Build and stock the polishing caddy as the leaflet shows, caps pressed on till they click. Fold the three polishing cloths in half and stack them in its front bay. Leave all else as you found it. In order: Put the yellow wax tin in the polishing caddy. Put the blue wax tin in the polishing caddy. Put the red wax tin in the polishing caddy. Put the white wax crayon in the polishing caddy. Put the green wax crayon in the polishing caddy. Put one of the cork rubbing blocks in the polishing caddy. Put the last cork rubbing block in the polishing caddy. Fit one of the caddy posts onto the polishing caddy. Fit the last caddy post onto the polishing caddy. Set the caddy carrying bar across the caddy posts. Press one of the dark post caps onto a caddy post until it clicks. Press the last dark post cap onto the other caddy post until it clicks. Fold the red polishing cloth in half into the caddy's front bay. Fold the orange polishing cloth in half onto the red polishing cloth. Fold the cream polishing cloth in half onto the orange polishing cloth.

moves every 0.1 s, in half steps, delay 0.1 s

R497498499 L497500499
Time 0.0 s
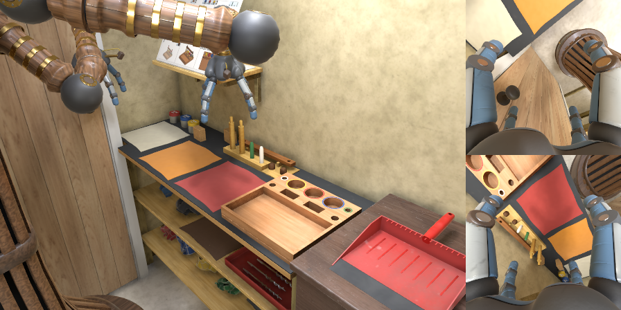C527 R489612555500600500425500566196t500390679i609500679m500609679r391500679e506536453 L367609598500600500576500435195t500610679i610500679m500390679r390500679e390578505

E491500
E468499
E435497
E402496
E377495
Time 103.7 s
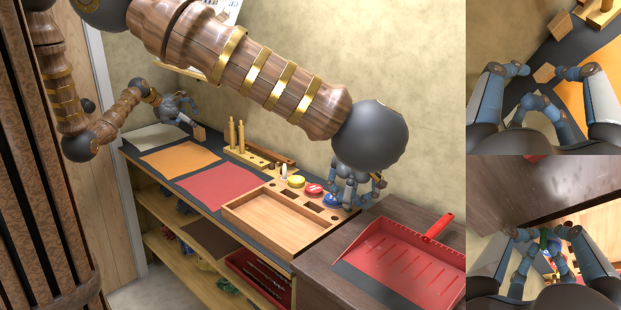C527 R576662487498599515412491546031t500475678i525500678m500525678r475500678e545562381 L442658643557571542559500419070t500545679i550500679m500455679r526500614e376620513

R497498500r499500501
hold
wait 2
R497488500 L500500500
R499476499 L501502501
R499462499 L501504501
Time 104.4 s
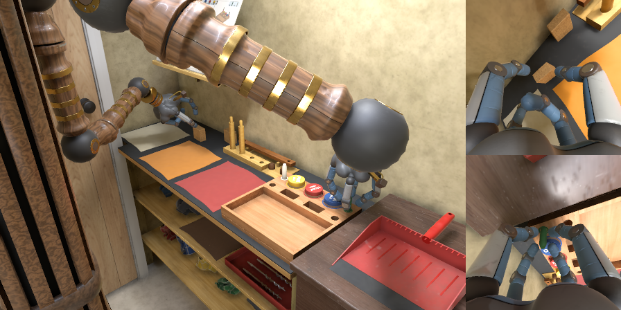C527 R576660487498599516411491546035t500472679i528500679m500527679r472500679e545561381 L442658643557571542559500419070t500545679i550500679m500455679r526500614e376620513

R499452499 L502506504
R499440499500498500500 L503508506
R500432497 L506508505
R501430493503496503500 L506510505
R504430487506494505500e508468477 L506508505
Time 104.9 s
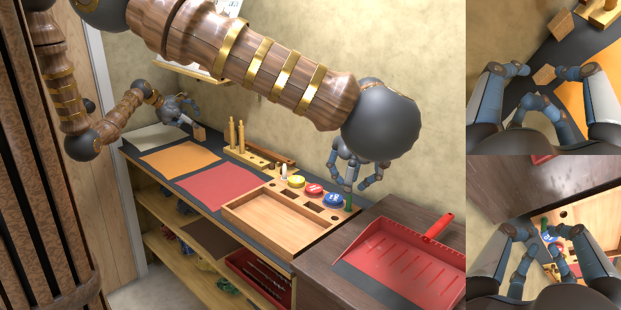C527 R576646487498599516411491545035t500472679i528500679m500527679r473500679e547556378 L444660645557571542559500419070t500545679i550500679m500455679r526500614e378620514

R506434481510490510500e503470470 L504508504
R510436477513486509500 L506508505500502500500
R513442474515484511500 L506508505
R515448473515484511500 L506508505
R512456473515486511500 L506510505
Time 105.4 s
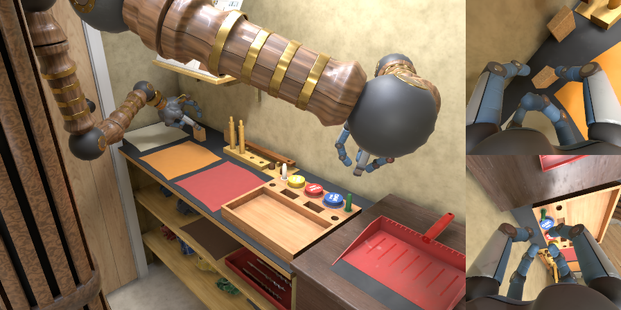C527 R579628481488596526408479532035t500472679i528500679m500527679r473500679e547549369 L446663646557571541558500419070t500545679i550500679m500455679r526500614e381620516

R510460474516486512500 L506510505
R513466474517484511500 L504510507
R513470474516484509500 L504510507
R512472473515484511500e497496492 L506508505
R510474474515484511500e500498497 L506508505
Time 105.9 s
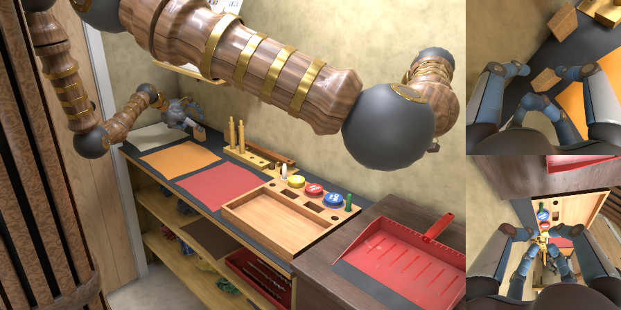C527 R582619474474589537407467515035t500472679i528500679m500527679r473500679e543549362 L448665648557571541558500419070t500545679i550500679m500455679r526500614e384620517

R512474476515486511500 L504510507
R510478474515486511500 L504510507
R510480477513486509500 L503508506
R508484480512488508500 L502506504
R506488484509490505500 L502506504
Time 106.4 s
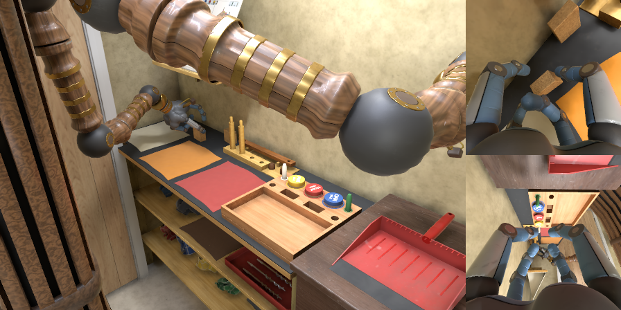C527 R586613468460580544410457496035t500472679i528500679m500527679r473500679e542550360 L450668650557571541558500419070t500545679i550500679m500455679r526500614e387619519

R504490487507492504500 L500504503
R501492493504494504500 L500502503
R500494494503496503500 L499502501
hold
hold
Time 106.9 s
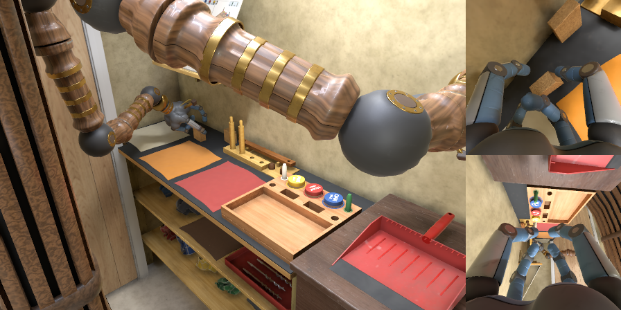C527 R587611465454576546412454489035t500472679i528500679m500527679r473500679e542551362 L451669650557571541558500419070t500545679i550500679m500455679r526500614e388619520

hold
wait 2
L497500503
L494500503
L496500502
L497500500500502500500
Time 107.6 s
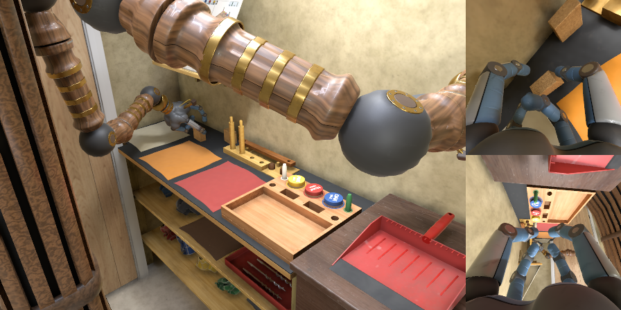C527 R587611465454576546412454489035t500472679i528500679m500527679r473500679e542551362 L450669651557571541558500419070t500545679i550500679m500455679r526500614e388619520

hold
Lt500492500m500507500
Lt500490500m500507501
Lt500491500m500507501
Lm500507501
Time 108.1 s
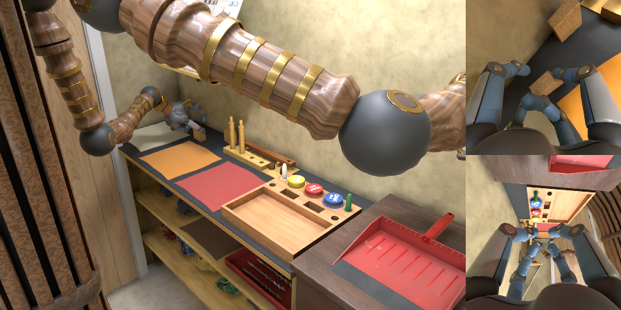C527 R587611465454576546412454489035t500472679i528500679m500527679r473500679e542551362 L451669651558571541558500418058t500538679i550500679m500460680r526500614e388619520

Lt500495499m500507501
Lt500492498
Lt500490497m500507501
Lt500489496m499507501
Lt500489495m498507501
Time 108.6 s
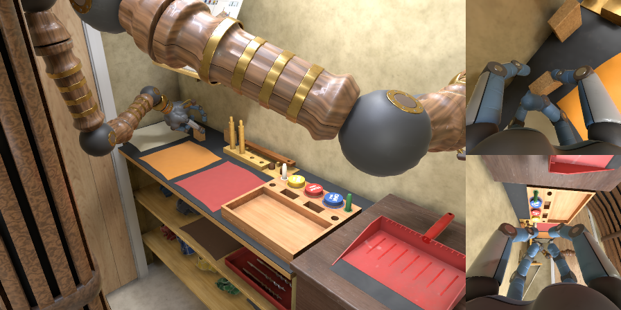C527 R587611465454576546412454489035t500472679i528500679m500527679r473500679e542551362 L451669651558571541558500418055t500535680i550500679m501460684r526500614e388619520

Lt500490494m497510499
hold
hold
hold
L497490497
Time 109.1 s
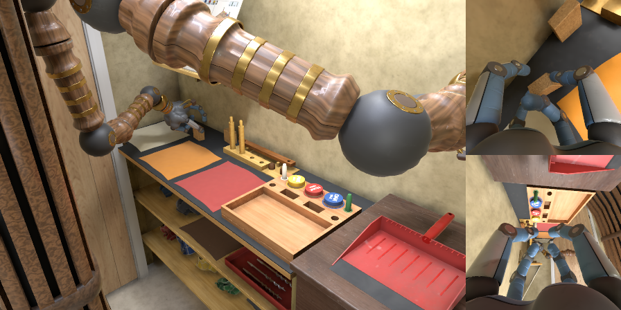C527 R587611465454576546412454489035t500472679i528500679m500527679r473500679e542551362 L450669651558571541558500418055t500531677i550500679m500457686r526500614e388619520

L491476492
L485464478
L476462461
L465466440
L462470426
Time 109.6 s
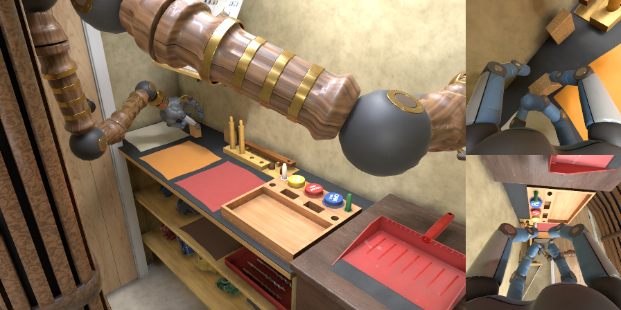C527 R587611465454576546412454489035t500472679i528500679m500527679r473500679e542552362 L447661644557571541558500418055t500531676i550500679m498457687r526500614e382620516

L469472419
L483474416
L500474415500498497500
L514474415
L524476416499498499500e438484470
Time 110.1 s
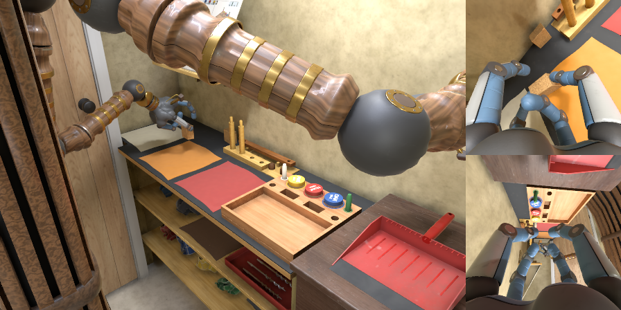C527 R587611465454576546412454489035t500472679i528500679m500527679r473500679e542552362 L443654621557571542559501419055t500531676i550500679m498457687r526500614e355619502

L529478415499496499500
L534480417
L537482419500498500500
L542484422500496500500
L547488423
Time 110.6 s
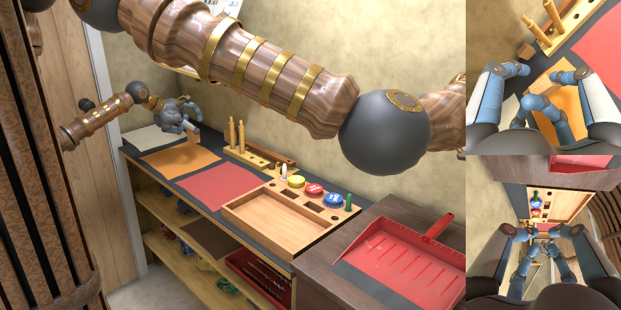C527 R587611465454576546412454489035t500472679i528500679m500527679r473500679e542551362 L452648598555571544562501422055t500531676i550500679m498457687r526500614e342615494

L550492426e497498497
L553494429e503502503
L557494430e513504501
L557496430e519506504
L557496430
